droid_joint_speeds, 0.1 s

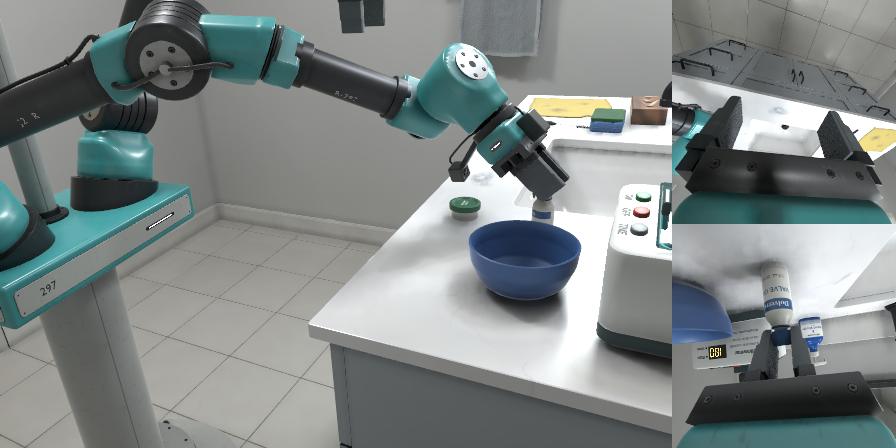R joints -23 73 52 -70 38 73, 923 62 86, 71 -9 -70, 12 99 -1, 19. L joints -12 19 96 -21 71 20, 578 277 282, 0 0 -100, 0 100 0, 94. Camera 974 -705 372, -40 82 -41, 91 41 -8

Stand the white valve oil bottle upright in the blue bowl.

[-0.03, -0.09, -0.02, 0.13, 0.06, -0.15, 0.86, 0.00, 0.00, 0.00, 0.00, 0.00, 0.00, 0.00]
